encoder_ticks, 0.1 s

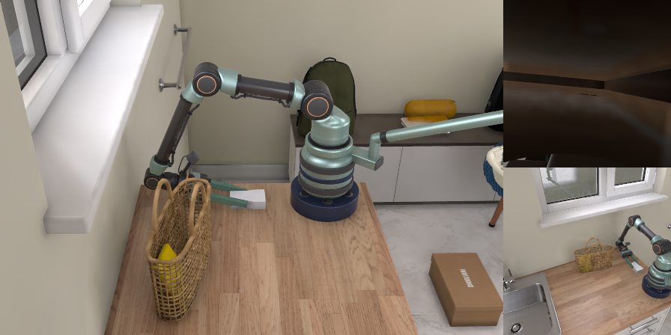R joints 50 72 84 98 0, 138 -163 20, -62 73 -28, -76 -65 -1, 43. Camera 1074 596 881, -66 -52 -54, -62 79 0
2613,2869,3002,3158,2044,43

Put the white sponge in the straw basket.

2600,2813,3057,3132,2051,42
